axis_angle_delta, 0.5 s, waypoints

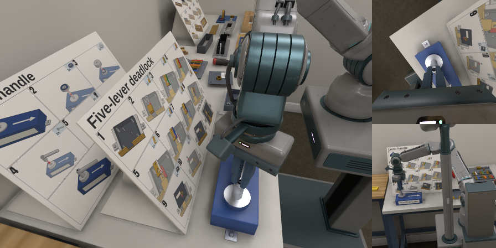R 390 448 115, 1 1 -100, 91 -40 1, 7. Base. Camera 420 712 452, 21 -74 -64, -97 -26 -2

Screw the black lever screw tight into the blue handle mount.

position: -0.1 0.0 0.0; rotation: 0.00 0.00 -1.00 35.2; gripper: 0.0
base: 0.0 0.0 0.0
